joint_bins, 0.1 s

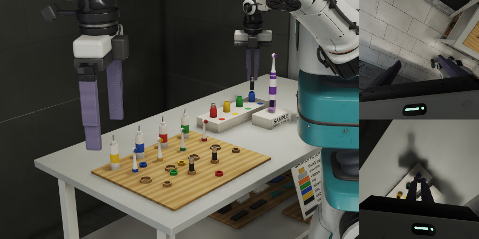R joints 84 93 -106 61 -82 69 -123, 279 -742 134, 0 -6 -100, -100 -1 0, 13. L joints -33 129 32 83 123 -87 13, 471 422 392, 0 0 -100, 0 -100 0, 128. Torso joints 389. Base. Camera 178 1340 769, 16 -92 -36, -99 -17 -2

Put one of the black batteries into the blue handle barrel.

128 128 128 128 128 128 128 0 128 128 128 128 128 128 128 255 128 128 128 128
